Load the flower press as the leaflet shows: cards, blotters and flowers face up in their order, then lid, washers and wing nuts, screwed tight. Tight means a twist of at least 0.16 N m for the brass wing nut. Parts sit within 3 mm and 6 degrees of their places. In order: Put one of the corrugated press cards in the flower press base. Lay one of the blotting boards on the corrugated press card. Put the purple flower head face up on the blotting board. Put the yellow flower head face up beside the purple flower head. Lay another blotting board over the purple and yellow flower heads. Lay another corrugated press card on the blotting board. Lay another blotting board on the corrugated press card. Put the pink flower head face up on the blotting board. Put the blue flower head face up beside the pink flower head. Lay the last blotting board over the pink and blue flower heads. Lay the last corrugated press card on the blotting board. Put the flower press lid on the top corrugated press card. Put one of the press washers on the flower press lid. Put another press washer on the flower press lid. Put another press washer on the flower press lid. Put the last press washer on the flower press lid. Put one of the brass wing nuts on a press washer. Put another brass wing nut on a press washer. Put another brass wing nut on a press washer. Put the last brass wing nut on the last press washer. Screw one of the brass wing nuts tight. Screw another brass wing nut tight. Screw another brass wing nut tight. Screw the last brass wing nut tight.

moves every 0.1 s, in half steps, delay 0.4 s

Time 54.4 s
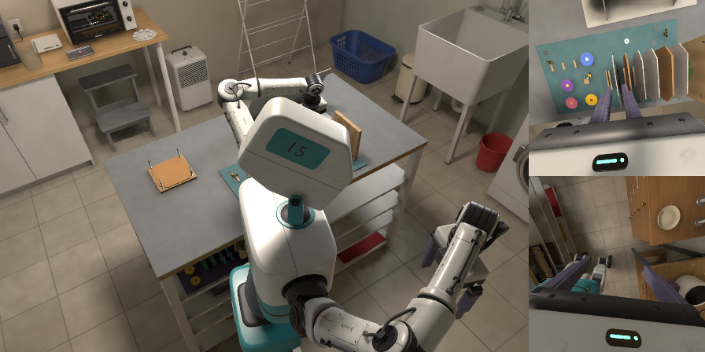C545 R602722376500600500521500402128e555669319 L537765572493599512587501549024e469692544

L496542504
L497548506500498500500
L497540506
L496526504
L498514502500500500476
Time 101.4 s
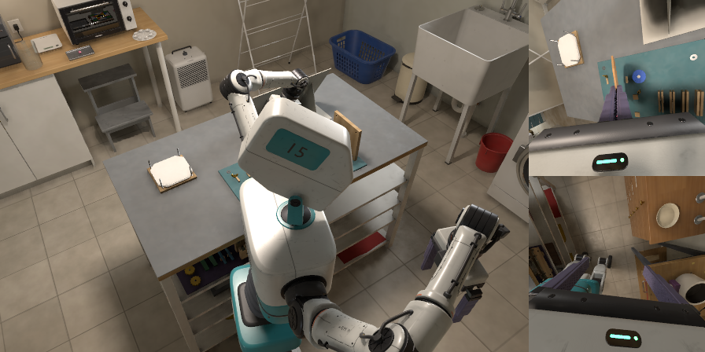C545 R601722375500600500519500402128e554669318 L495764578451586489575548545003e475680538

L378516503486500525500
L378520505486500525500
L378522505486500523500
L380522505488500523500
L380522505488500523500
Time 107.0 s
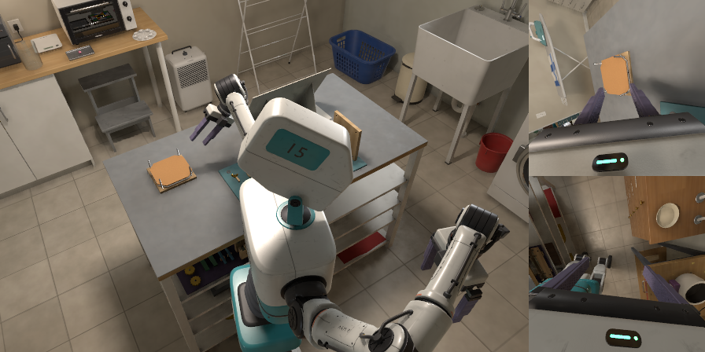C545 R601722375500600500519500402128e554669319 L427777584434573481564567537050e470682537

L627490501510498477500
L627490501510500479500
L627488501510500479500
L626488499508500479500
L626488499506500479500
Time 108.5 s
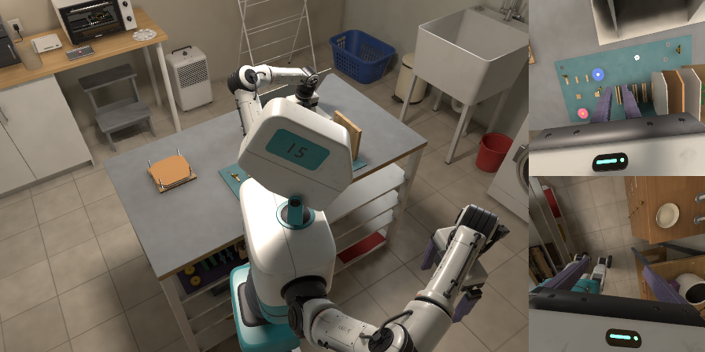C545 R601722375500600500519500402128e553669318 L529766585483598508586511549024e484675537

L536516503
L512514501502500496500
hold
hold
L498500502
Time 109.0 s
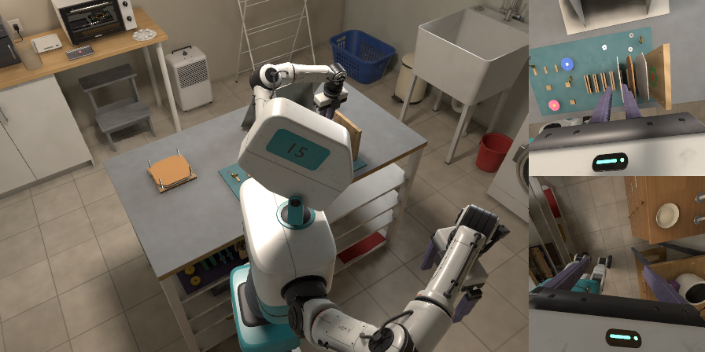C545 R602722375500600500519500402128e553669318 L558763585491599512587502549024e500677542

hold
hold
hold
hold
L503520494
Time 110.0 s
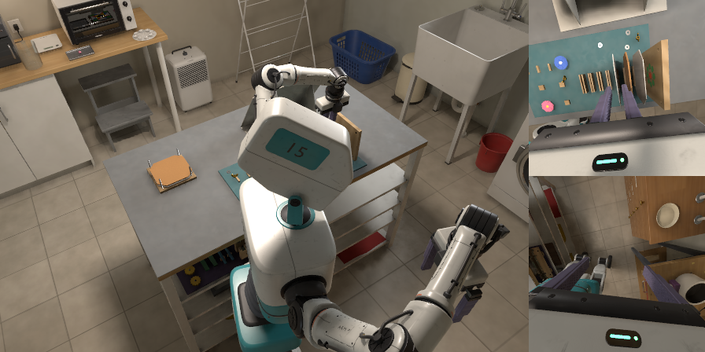C545 R601722374500600500519500402128e554669318 L560768584493599512587500550024e501678542

L500506500
L500502500500500500500
hold
hold
hold
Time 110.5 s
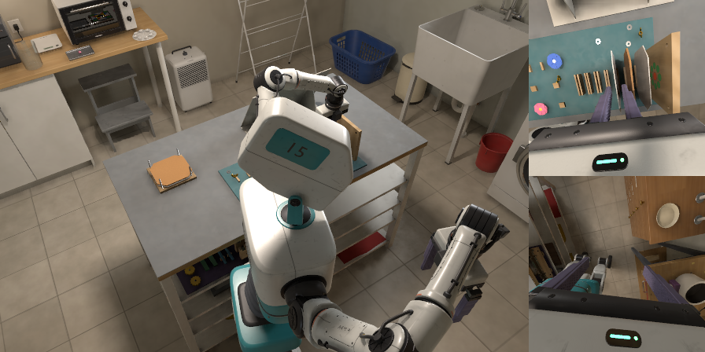C545 R601722375500600500519500402128e554669318 L560776585493599512587500550024e503681545

L500494500
L500472500
L496448500
L474434498499500506500
L446434497495500512500
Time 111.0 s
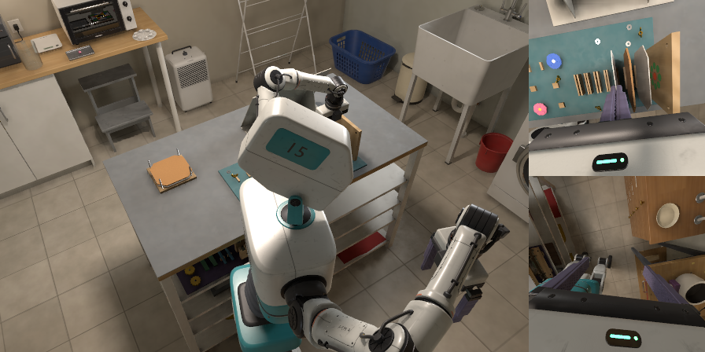C545 R601722375500600500519500402128e554669318 L560776585493599512587500550001e503681545

L411456498490500519500e470482483
L383484498486500525500
L373496497486500527500
L371498497486500527500
L369500496487500529500e473492488
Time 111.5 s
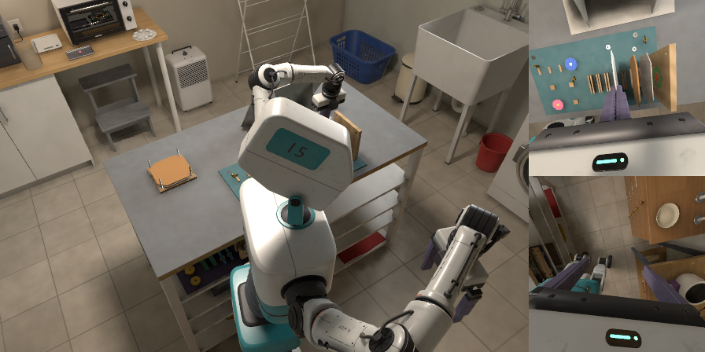C545 R601722374500600500519500402128e554669318 L552762584488599510587506550001e498677542

L369502496487500529500e479492488
L369504498487500529500e479496492
L369506498484500527500e481498494
L371508497484500527500
L371510497487500529500
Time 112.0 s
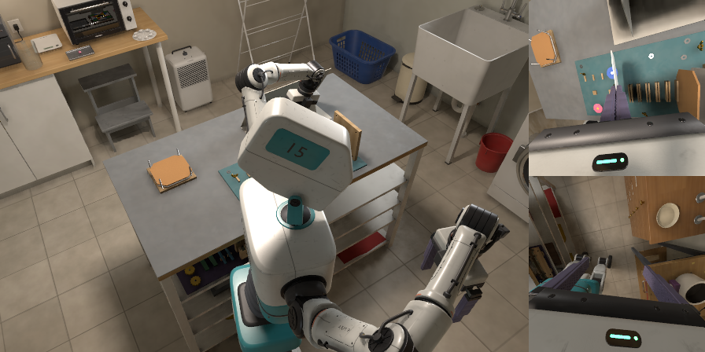C545 R601722375500600500519500402128e554669318 L518761583464593497582533547001e489675539

L373512497486500527500
L373514497486500527500
L373516497486500527500
L375520497486500527500
L375522499484500525500
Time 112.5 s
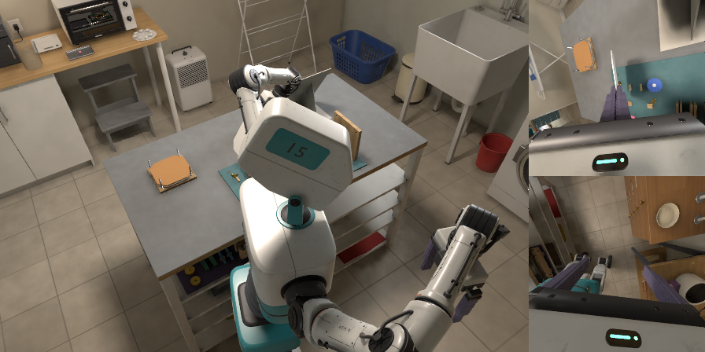C545 R601722375500600500519500402128e554669318 L483763582443580485570558541001e483675537

L375522499484500525500
L377524499486500525500
L379526499486500527500
L380528501486500525500
L382530500486500525500
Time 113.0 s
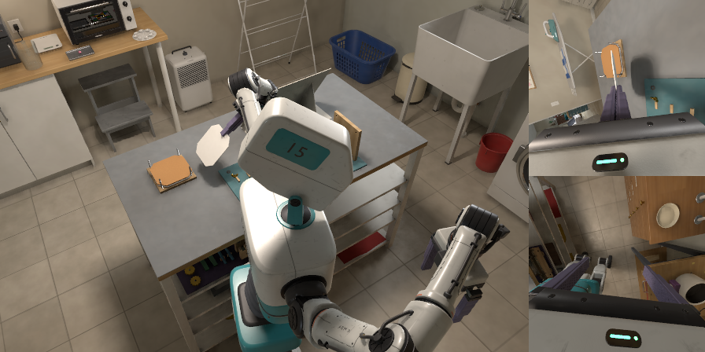C545 R601722375500600500519500402128e554669318 L449768581426562473554578531001e482680541

L388532500486500523500
L400534501488500521500
L438536501493502515500
L476538502
L494524503
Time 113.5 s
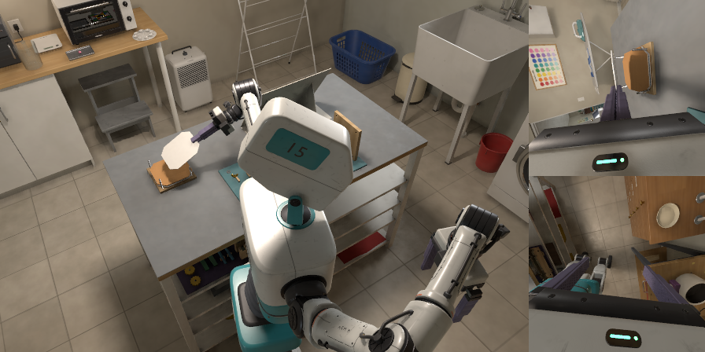C545 R601722375500600500519500402128e554669318 L416775580415539465534592520001e482694550

hold
hold
L500500500
hold
hold
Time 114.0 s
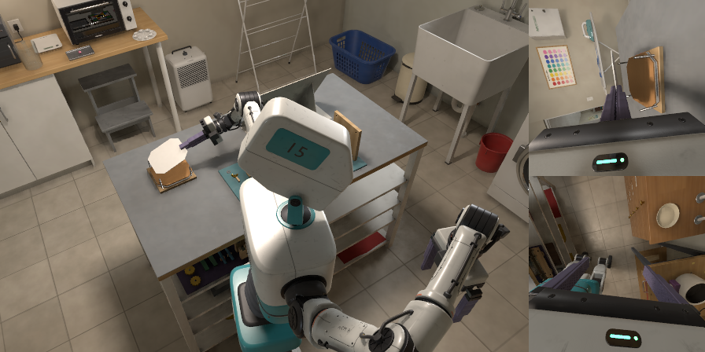C545 R601722375500600500519500402128e554669318 L405783580412530463526595516001e483710555

hold
L499516486
L498532474500498500500
L496538474
L495534484
L495534490
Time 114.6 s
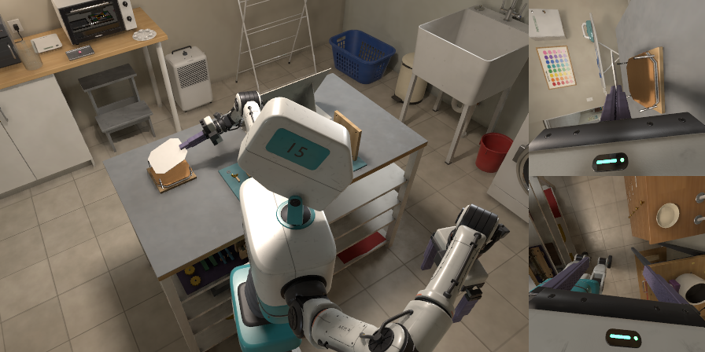C545 R601722375500600500519500402128e554669318 L405784580412530464526595516001e483710555

L495530492500498498540
L495518494500498498540
L498506496500498498540
L500502496500500500540
L500502498500500500540
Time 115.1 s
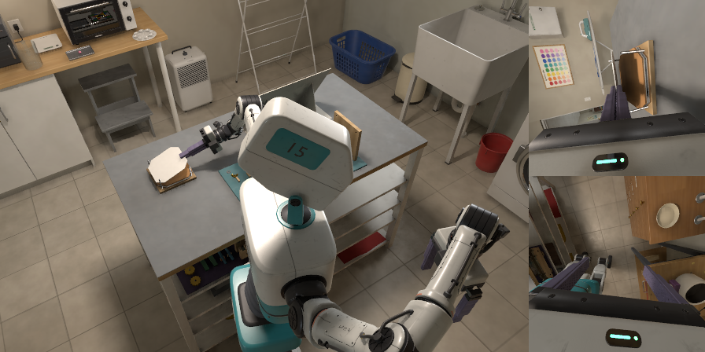C545 R602722375500600500519500402128e553669318 L404793576412530463526595516001e484714556

L500500500500500500540
L500500500498500500523
hold
hold
hold
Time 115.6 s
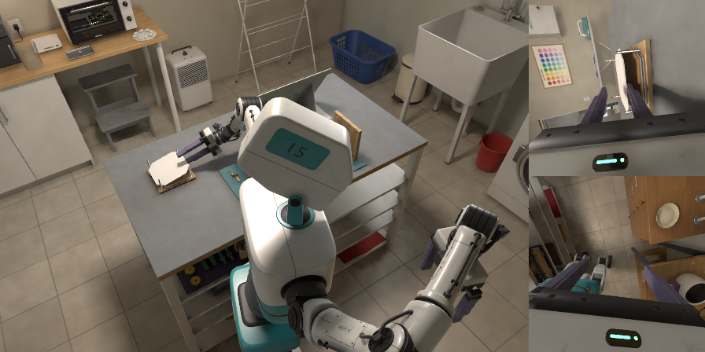C545 R601722375500600500519500402128e554669318 L403794575412531463526595516056e484716556

L513500507
L525500516
L530498517
L528494518502500498500
L519474512504498496500
L518452504507498493493
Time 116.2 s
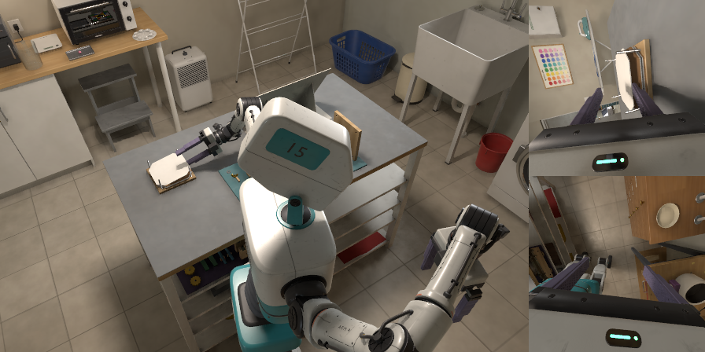C545 R601722375500600500519500402128e554669318 L404795575412530463526595515069e484717556

L547456492515496487500
L581470483522494480484
L606486477524492476500e483416463
L618496473526490474493e481430464
L622502473526488474500
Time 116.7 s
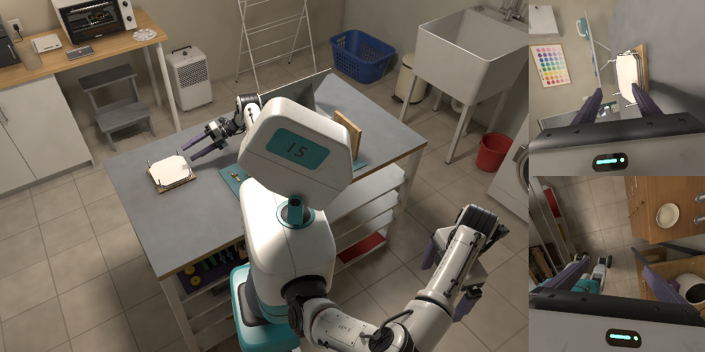C545 R601722375500600500519500402128e554669318 L411789579414534463529594519069e483710555

L624504473526486474500
L626504473524486472500
L626502473524486472500
L626502475524486472500
L628502475521484470500
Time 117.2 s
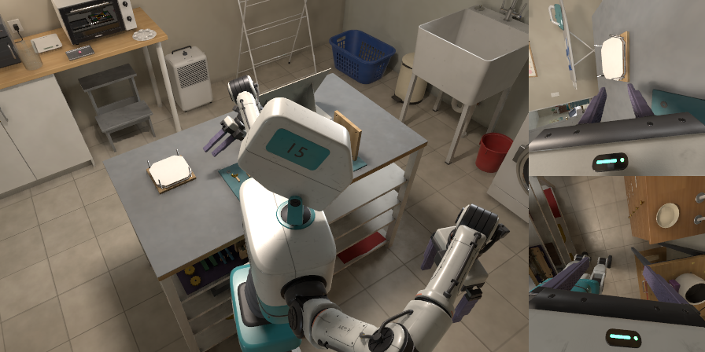C545 R601722375500600500519500402128e554669318 L439785573426560469546579541050e480688546

L628502473519484470500
L628502475519484470500
L630500474519482468500
L630500474519482468500
L630500474517482468500
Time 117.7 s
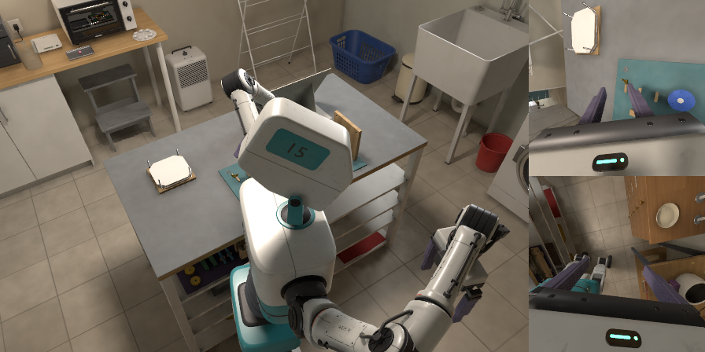C545 R601722375500600500519500402128e554669318 L473785567447582478557553563050e476678537

L630498474517482466500
L626498477515482467500
L614498478513482469500
L579510485510486475500
L544520494506490481500
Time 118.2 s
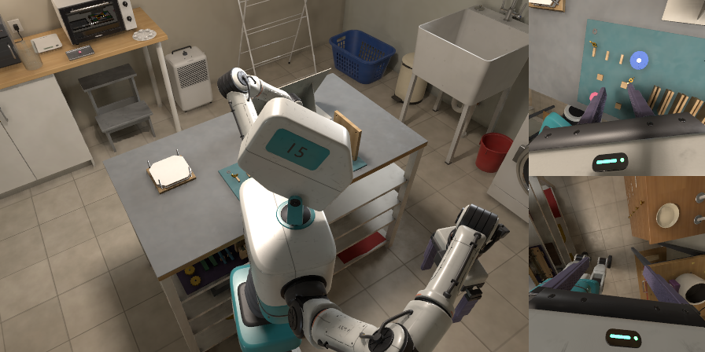C545 R601722375500600500519500402128e554669318 L508785560474596489557524579050e475675534

L518516498
hold
L500502500500500498500
hold
L500500500
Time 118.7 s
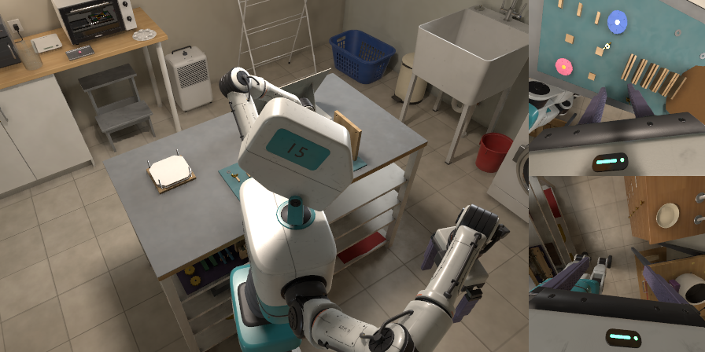C545 R601722375500600500519500402128e554669318 L532786556498600499549501587050e476675534

B500500501
B500500506
B500500515
B500500526
R500500502 B500500536
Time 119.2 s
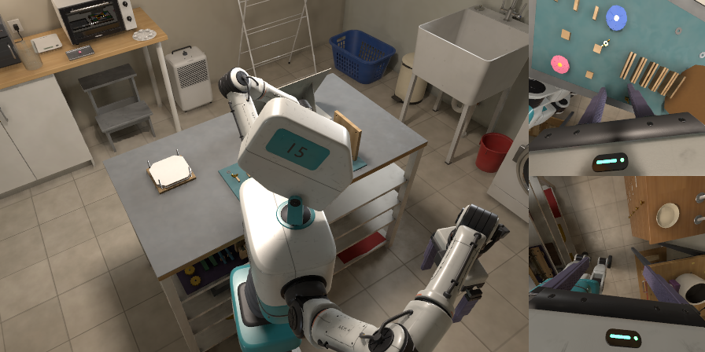C545 R601722375500600500519500402128e554669318 L532787556500600499548500588050e475676534

B500500546
R500500502 L498500500 B500500554
B500500562
L498500500 B500500568
B500500573
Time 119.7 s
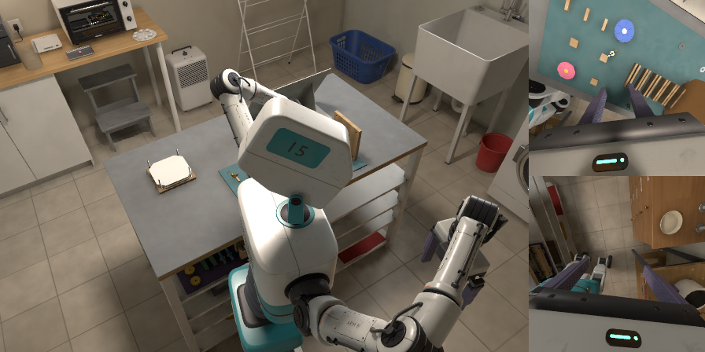C545 R604722382500600500526500403128e561669323 L522787557500600499542500591050e467676532

B500500576
R500500502 B500500579
B500500579
B500500578
B500500575
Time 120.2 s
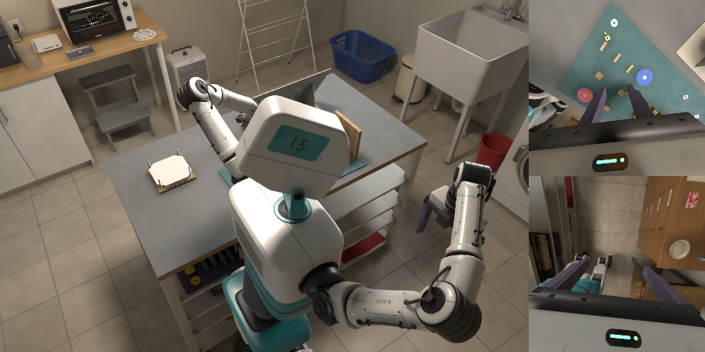C545 R610722408500600500548500412128e582669340 L489787559500600499519500598050e441676520

B500500571
B500500565
R500500498 B500500559
B500500551
B500500542
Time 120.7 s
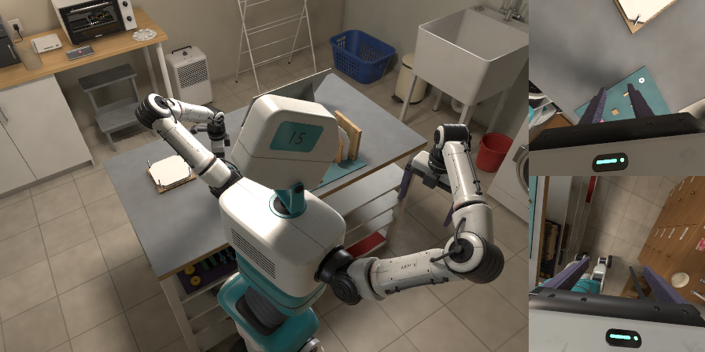C545 R609722441500600500572500431128e602669368 L448787549501600500489500599050e414676498

R502500500 B500500532
B500500522
R502500498 L502500502 B500500511
hold
hold
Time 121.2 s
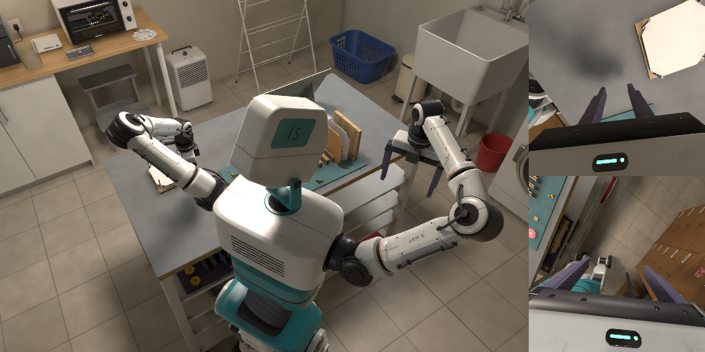C545 R602722463500600500585500447128e611669390 L422787535501600500468500595050e399676478

hold
hold
L506478501500506500500
L518460502500514500516e494502482
L557474507500524500500e495510510
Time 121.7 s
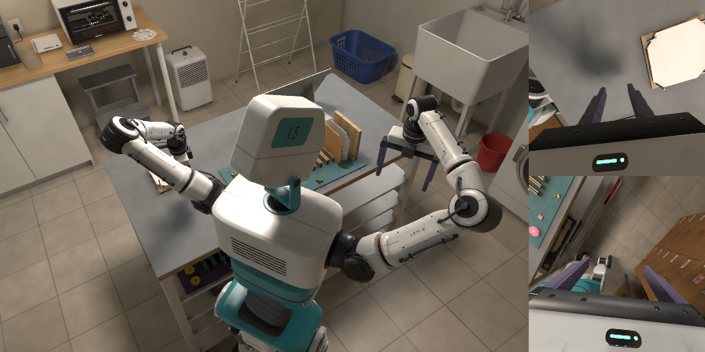C545 R600722467500600500587500451128e612669394 L418787532500600500464500593050e397676474

L598500513500534500521
L620514514500538500500
L625516509500540500500
L627518501500540498500e528522594
L626518497500540498500e546514594
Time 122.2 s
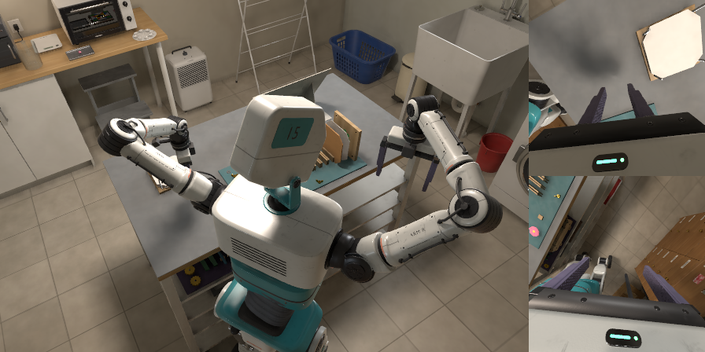C545 R600722467500600500587500451128e612669394 L424782533500600500474500597050e396676474

L626516493502540498500e566502589
L625516487502540498500e585490579
L625516481500542498500e595492572
L622520475500540498500e585518573
L606530475500536496500e568542570
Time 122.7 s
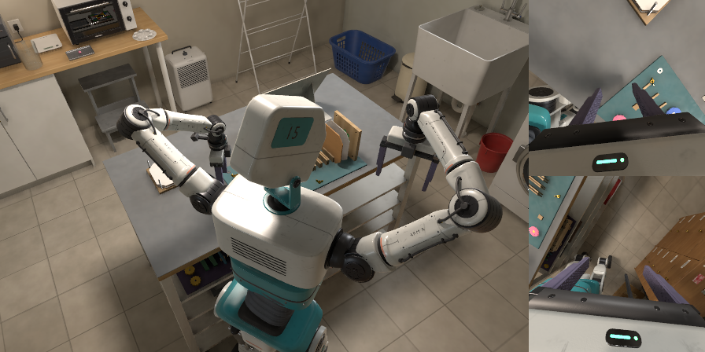C545 R600722467500600500587500451128e612669394 L457786534499600500511501599071e404681498

L585540480500530496500e554552564
L549548488500520496500e532552547
L518546494500510496500e512538527
L502528500e501518510
Le498506502
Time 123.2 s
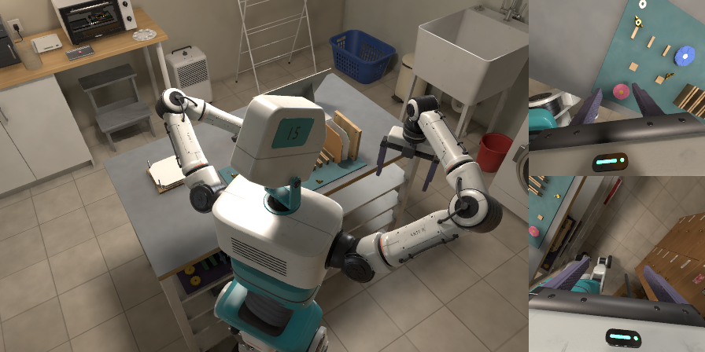C545 R601722467500600500587500451128e612669394 L489791529498600500547501589071e428683519

L500502500
hold
hold
hold
L502520502
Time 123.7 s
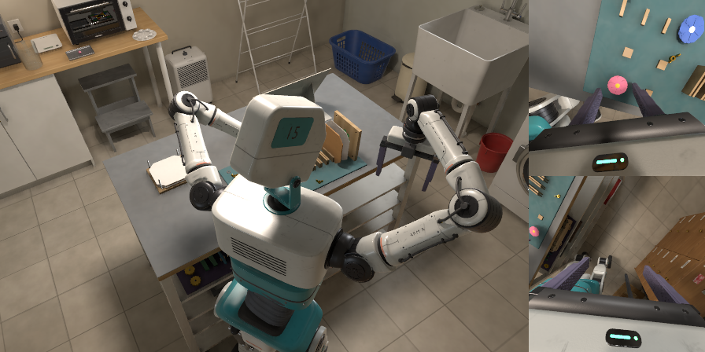C545 R600722467500600500587500451128e612669394 L495800528500600500555500584071e433691526

L504540502
L504542500
L502534500
L500522500
L500512500500500500478
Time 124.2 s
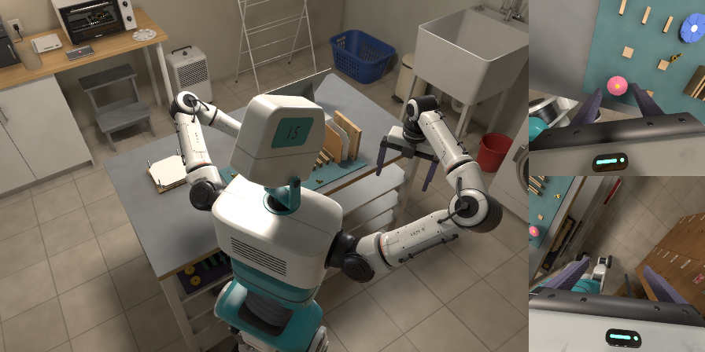C545 R600722467500600500587500451128e612669394 L496803528500600500555500584071e433691526

hold
hold
hold
hold
hold
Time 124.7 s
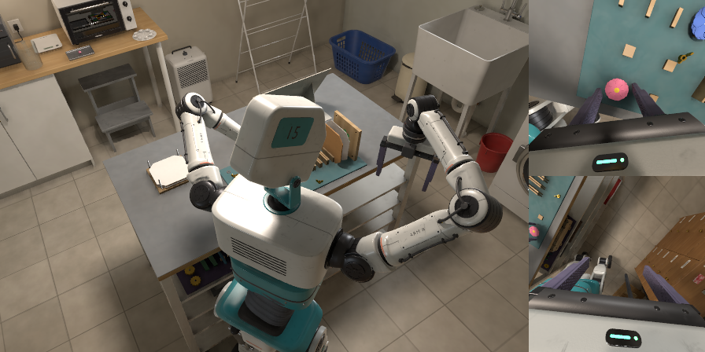C545 R600722467500600500587500451128e612669394 L496810528500600500555500584071e438694529

L500496500500500500495
L500474500
L498446502
L487424507500496500500
L465420515500494502500
L433446534498492502500e408510464
L404480549498488502500
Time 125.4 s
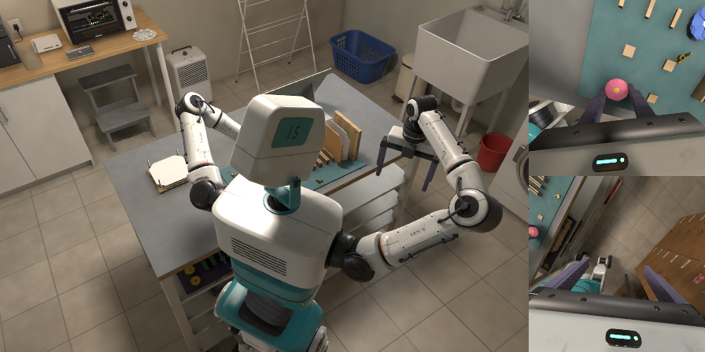C545 R600722467500600500587500451128e612669394 L496807528500600500555500584053e437693528

L389498556500486500500
L387500558502488502500
L387500556500488504500
L385500558500488504500
L385500558500488504500e434610454
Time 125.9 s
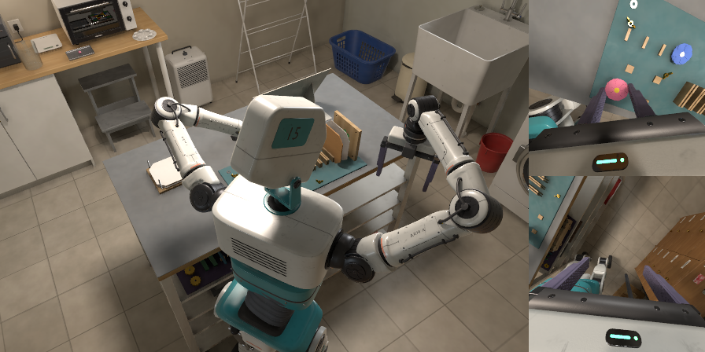C545 R600722467500600500587500451128e612669394 L483792534501600499549500587053e416693519

L385500556500488504500
L385502556500488504500
L386502554500486504500
L384502554501486506500
L382502555501486506500
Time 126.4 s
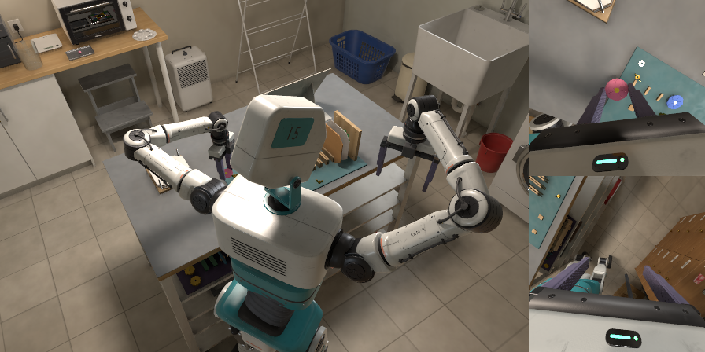C545 R600722467500600500587500451128e612669394 L453791550502600500539499592053e392717505

L383500557500488504500
L387502556500488504500
L398510551500488504500
L417522541502490504500
L448534525502492504500
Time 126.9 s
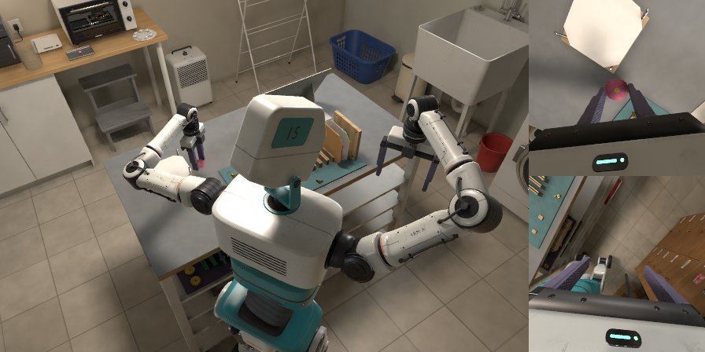C545 R600722467500600500587500451128e612669394 L423791565501600500528500596053e389740499

L479540512
L494526505
hold
hold
hold
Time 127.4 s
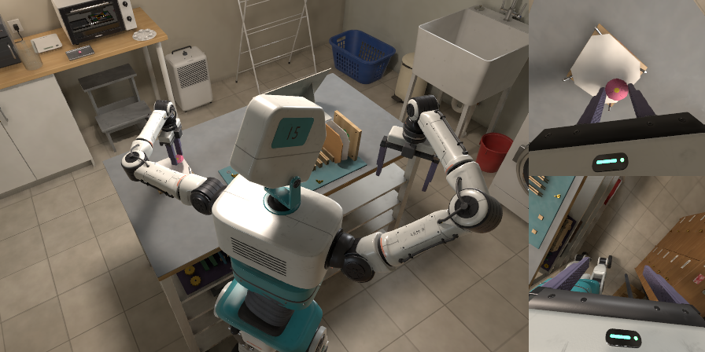C545 R600722467500600500587500451128e612669394 L400796575501600499519501598053e389731502

hold
L498516498e500506500
L498528496500502500500e497506494
L498528498e497504494
L498518500e500500498
L500510502
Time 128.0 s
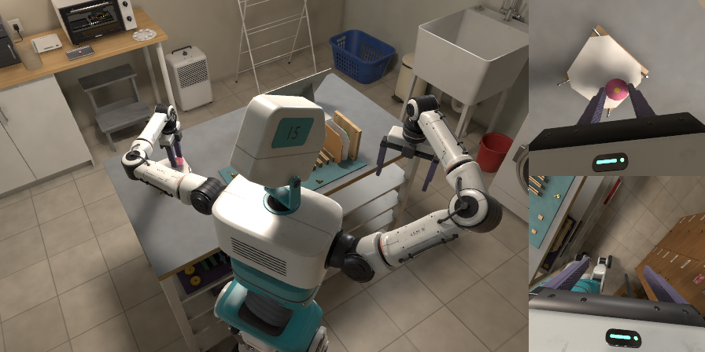C545 R600722467500600500587500451128e612669394 L399799576500600500519500598053e389731502

L500506502500500500511
L500504500
hold
hold
hold
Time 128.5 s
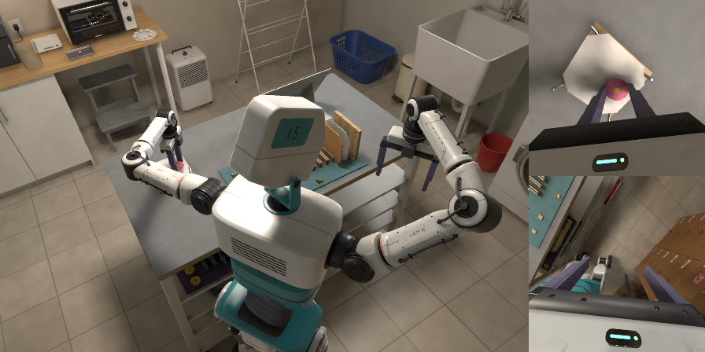C545 R600722467500600500587500451128e612669394 L399805576500600500520500598053e389731501

hold
L500484500
L500462500
L500436500
L500418498500500500503
L500400500
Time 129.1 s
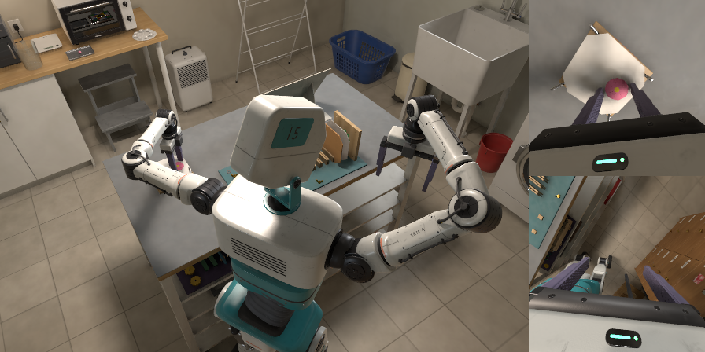C545 R600722467500600500587500451128e612669394 L399805576500600500520500598064e389731502

L500390500500500500505
L500384498
L500386498
L500386500
L500388500
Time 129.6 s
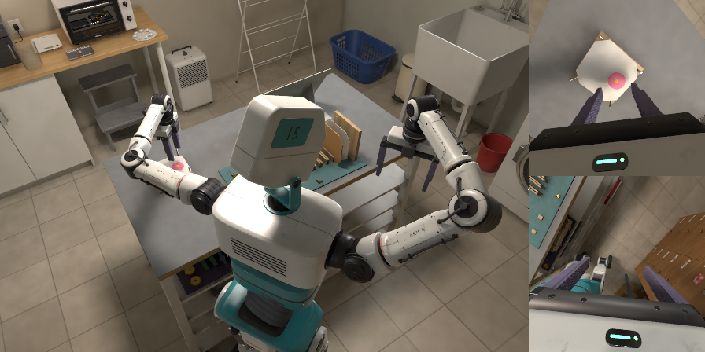C545 R600722467500600500587500451128e612669394 L399784576500600500520500598069e389729502

L500392500
L500402500498500500503
L502426500
L502450500e522456500
L498476500e512474497
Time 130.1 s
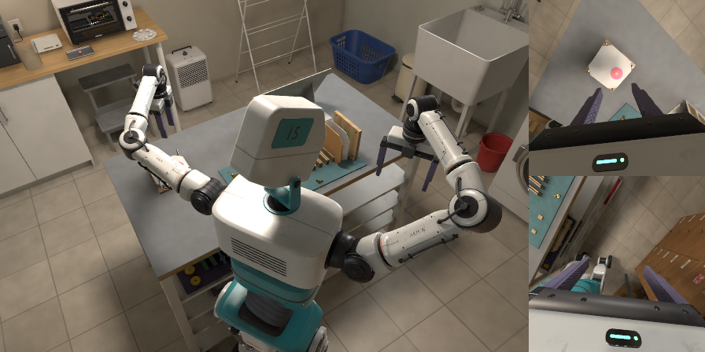C545 R600722467500600500587500451128e612669394 L399752576500600500520500598069e392709504

hold
hold
hold
L500500500
hold
